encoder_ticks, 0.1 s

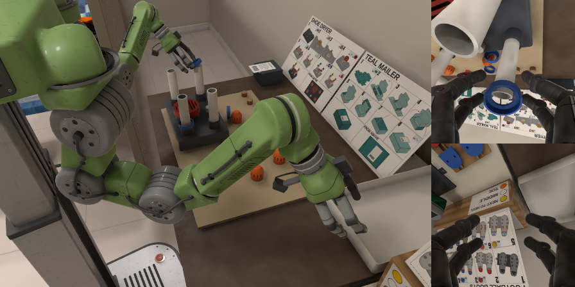R joints 39 -22 85 77 131 133 41, 447 -490 317, 44 -36 -82, 62 78 -1, 60, tips 18 -38 147, 18 38 147, -18 38 147, -18 -38 147. L joints 45 0 69 49 98 -145 -87, 515 416 230, 44 -42 -80, 50 85 -17, 45, tips 19 31 147, 18 -30 147, -18 -34 147, -18 34 147. Torso joints 678. Base. Camera 64 -731 839, 33 69 -65, 88 -47 -6
2487,1794,3014,2929,3533,3565,2510,60,18,-38,147,18,38,147,-18,38,147,-18,-38,147,2558,2052,2829,2609,3162,402,1053,45,19,31,147,18,-30,147,-18,-34,147,-18,34,147,678,0,0,2048

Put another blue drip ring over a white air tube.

2488,1795,3014,2928,3534,3565,2510,60,18,-38,147,18,38,147,-18,38,147,-18,-38,147,2500,2032,2902,2604,3071,356,1181,46,19,31,147,18,-31,147,-18,-25,145,-18,26,146,678,0,0,2048
